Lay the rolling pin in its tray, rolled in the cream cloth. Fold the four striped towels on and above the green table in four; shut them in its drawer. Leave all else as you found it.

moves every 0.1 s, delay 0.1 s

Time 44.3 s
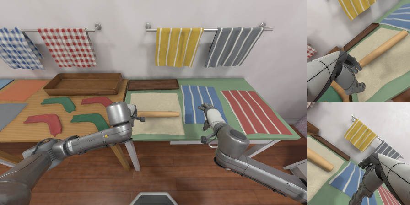C546 R563628345500587549500451587099t509493634i525608636m506609635r489609631e635608248 L470633345500600502499502400039t514477634i525422635m506421635r489422631e392616291 E500546

R484500499496500500500t502511500i500490499m500489500r500490500 L499500499
R481501499494500500500t502509499i500490499m500489500r500489500 L500501499
R480502499493500500500t501509500i500490500m500489500r500489500 L500502499
R479502499493500500500t501509500i500490500m500489500r500489500e486508526 L500502499
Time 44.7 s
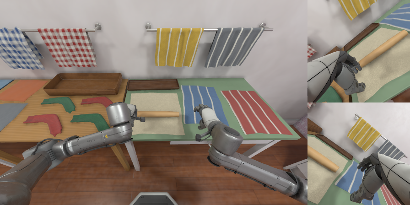C546 R556629345500591542501458591073t511506634i525595635m506595635r489596631e630612255 L470633345499600502499502400039t514477634i525422635m506421635r489422631e392617291 E500546

R479503499494500500500t502510500i500490500m500489500r500489500 L499503499
R480504499494500500500t502510500i500489500m500489500r500489500 L499503499
R481505499493500500500t502510500i500490500m500494500r500494500 L500503499
R482506500493500500500t501508500i500495500m500495500r500495500 L500504499
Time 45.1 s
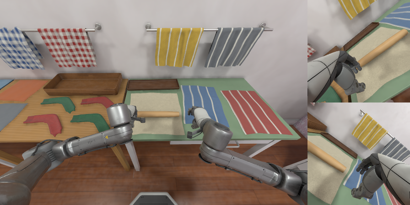C546 R548631344500594534501466594048t513518634i525581635m506582635r489583631e624616263 L470635345499600502499502400039t514477634i525422635m506421635r489422631e392617290 E500546

R482507500493500500500t500503500i500497500m500496500r500496500 L500505499
R483508500493500500500t500503500 L500505499
R483507500493500500500t500504499i500496499 L500505499
R484508500494500500500t500501500i500499500e486504517 L500506499
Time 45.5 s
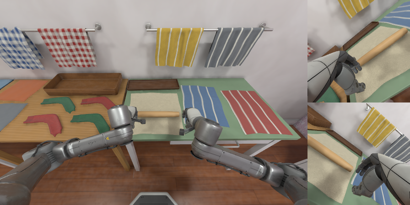C546 R541635344500597524501476597039t514523634i525578635m506578635r489579631e617619270 L470637345500600502499502400039t514477634i525422635m506421635r489422631e392618289 E500546

R484508500494500500500t500502500i500499500m500499500 L500506499
R485509500493500500500t500499501i500501501m501500500 L500506499
R486509500493500500500m500501500 L500507499
R486510500494500500500t500499500m500501500 L500509499
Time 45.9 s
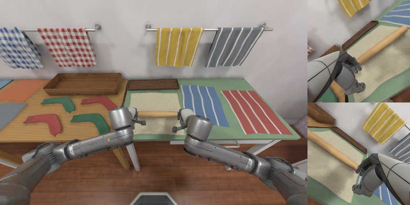C546 R535639344500599515501485599038t514524634i525578636m507578635r489579631e611621276 L470640345500600502499502400039t514477634i525422635m506421635r489422631e392619288 E500546

R486512500495500500500 L500510499
R487515500495500500500 L501512499
R488516500494500500500 L500514499
R490516500495500500500 L500515499
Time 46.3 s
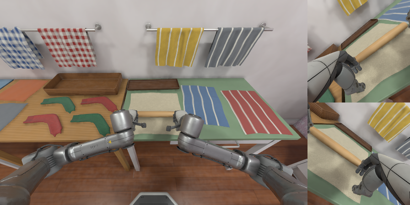C546 R530645344500600507501493600039t514523634i525578636m507579635r489579631e605624278 L471645345500600502499502400039t514477634i525422635m506421635r489422631e392620285 E500546

R492514500496500500500 L500514499
R494511499497500500500 L501510499
R496507499 L501507498e497499499
R498503499 L500503499e497498500
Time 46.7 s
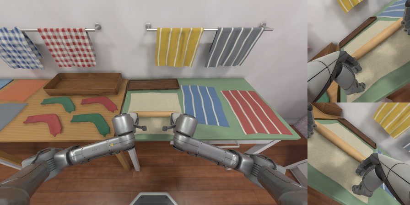C546 R527650344500600502501498600039t514523634i525578636m507579635r489579631e602625279 L471650344500600502499502400039t514477634i525422635m506421635r489422631e392622283 E500546

hold
hold
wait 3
L501499499
hold
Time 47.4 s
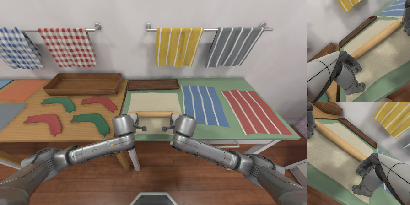C546 R527650344500600502501498600039t514523634i525578636m507579635r489579631e603625279 L471650345500600502499502400039t514477634i525422635m506421635r489422631e392621283 E500546

hold
hold
R499500499 L500500499
R499501499 L500502499
R500501499 L500503499
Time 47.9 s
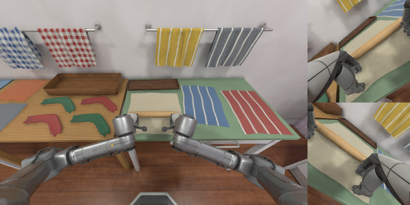C546 R527651344500600502501498600039t514523634i525578636m507579635r489579631e602626278 L471651345500600502499502400039t514477634i525422635m506421635r489422631e392622283 E500546

L500503499
R500501499 L500502499
R500501499 L500502499
L500502499
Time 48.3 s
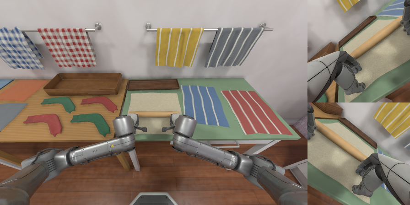C546 R527651344500600502501498600039t514523634i525578636m507579635r489579631e602626278 L471652345500600502499502400039t514477634i525422635m506421635r489422631e392622283 E500546

R500500500 L500503499
R500501500
L500502499r500501500
R500501499 Lt500495500i500503500m500502500r500504500
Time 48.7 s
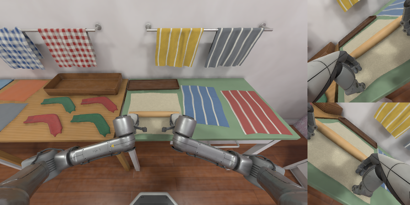C546 R527652345500600502501498600039t514523634i525578636m507579635r489579631e602626278 L471652345500600502499502400039t514477634i525422635m506422635r489422631e392622283 E500546

Lt500491499i500505499m500503499r500505500
R500500499 Lt500491499
Lt500494499r500503500
Lt500499500m500501500r500503500
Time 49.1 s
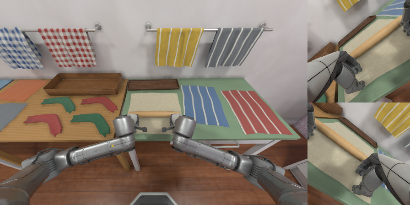C546 R527652344500600502501498600039t514524634i525578636m507579635r489579631e602626278 L471652345500600502499502400029t515470633i525426634m506424634r489427631e392622283 E500546

Lt499501501i500500501
Lt499502501i500499501
R500501499499499500500 Lt499503501
R500501500498499501500 L500502499499500499500t499502500m500501500r500502500
R500502500497500501500 L499502499498500499500
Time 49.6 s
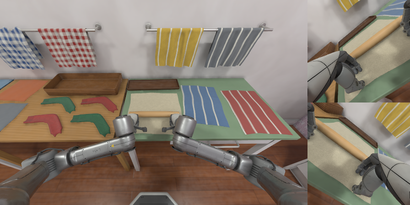C546 R527652344500600501500499600038t514524634i525578636m507579635r489579631e603626278 L471652345500600501499501400029t515471633i525426635m506425635r489430631e392622283 E500546

R500502500497500500500 L499502499497500500500
L500503500m500500501
L500503500t500501501
R500502499499500500500 L500503499499500500500
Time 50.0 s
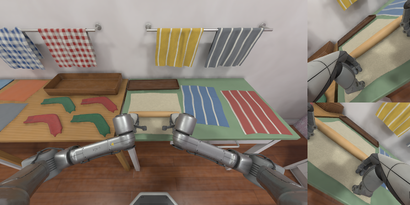C546 R527652345500600499500501600038t514523634i525577636m507578635r489579631e602625279 L471652345501600499499499400030t515473634i525426635m506426635r489431631e392622284 E500546

hold
Ri501501499 Li500500501
Rm500500501 Lm500501500
Ri501501500 Lr500501500
L499503498t500499500
Ri499500501 Li501500500
Lr500501500
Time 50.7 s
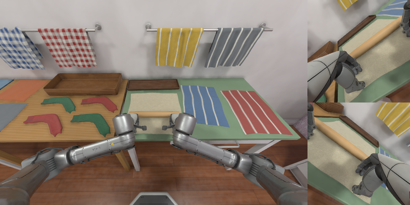C546 R527652345500600498500502600038t514523634i525578635m506578635r489579631e602625279 L471652345501600499499499400029t515472634i525427635m506427635r489432631e392622284 E500546

L500503499i500501500
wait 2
Rr500497500 Lt500495499i500503500m500502500
Rt500507499i500496499m500498499r500494500 L500502498t501491498i500505499m500503500
Rt501514497i500492498m500496499r500494500 Lt501488497i499507498m500504499
Rt501518496i499489498m500494499 Lt500492498r500501500
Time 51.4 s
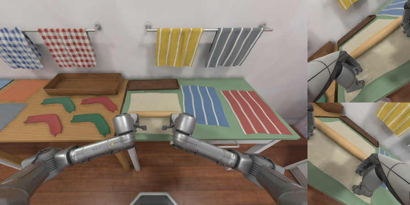C546 R527652345500600498500502600034t515527634i525576635m506577635r489575631e602625279 L471652345501600499499499400020t516466633i525429635m506429635r489433631e392622284 E500546

R500502498t502522493i499486497m500493498r500498500 Lt500491497i499507498m500504499
Rt501517494i499488497m500493498r500497500 Lt500494498r500502500
Rt499508498i500493499m500495500r500496500 L499501499t499496499i500504500
R500499499t496480507i501511504m500504503r500503500 L500499499500500500500t499498500
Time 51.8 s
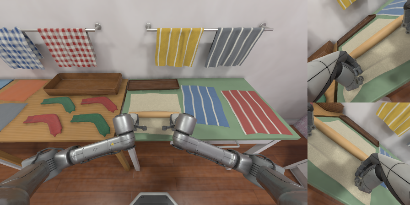C546 R527653344500600498500502600000t519549627i524562632m506569633r489571631e602626279 L471652345501600498499498400005t518456630i524437633m506434633r489434631e392622283 E500546

Rr500504500 Lt499499500i500501500m500501500r500502500
Rm500507503 Lt499498500i500502500m500502500
Rt499494501i501508501m500505502 Lt499498500r500502500
Rm500504502 Lt499498500i500503500
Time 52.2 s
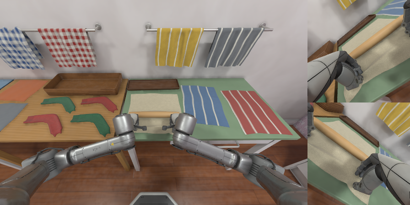C546 R527652344500600498500502600025t515530634i524570635m506573635r489574631e602625279 L471652345501600498499498400003t518456631i524437634m506435634r489436631e392622284 E500546

Rt500498500i501506501m500504502 Lt499500501i500502500m500501501r500502500
Rt500501500i500503500m500502501r500499500 Lt499501501i500501500
R500501500500500500500t501505500i500497500m500497500r500496500 Lt500490496i499507498m500504499r500502500
Ri500495500m500495500r500495500 L500501499t502477490i498514495m500508497r500503500
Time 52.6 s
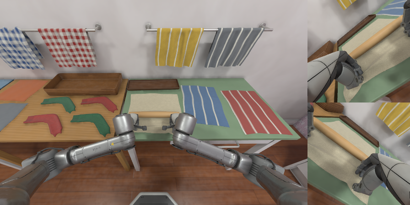C546 R527652345500600498500502600026t515530634i525573635m507572635r489572631e602625279 L471652345501600498499498400001t518455632i524439634m506437634r489438631e392622284 E500546

Rt501505500i500496500m500495500r500495500 Lt502474487i498516493m500509496
Rt501504500i500496500m500495500r500495500 L500501499t502475487i498517493
Rt501504500i500496500m500495500r500495500 Lt502475487m500506498r500502500
R500502499t501504500i500496500m500495500r500495500 L500502499t502475487i498518493
